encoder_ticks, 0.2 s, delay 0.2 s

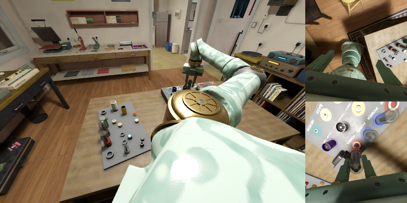R joints 101 129 -86 81 -136 121 4, 44 -727 192, 0 0 -100, -100 7 0, 31. L joints 136 10 -104 86 164 -107 104, 409 13 377, 0 0 -100, 0 -100 0, 110. Torso joints 376. Base. Head -72 39. Camera 74 -74 545, 24 -74 -63, -95 -31 0
3196,3518,1067,2974,501,3426,2094,31,3594,2164,860,3028,3917,830,3232,110,376,0,0,2048,1229,2492

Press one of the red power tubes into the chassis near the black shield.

3220,3524,1033,2975,502,3398,2108,0,3594,2163,860,3027,3917,830,3232,110,376,0,0,2048,1229,2492
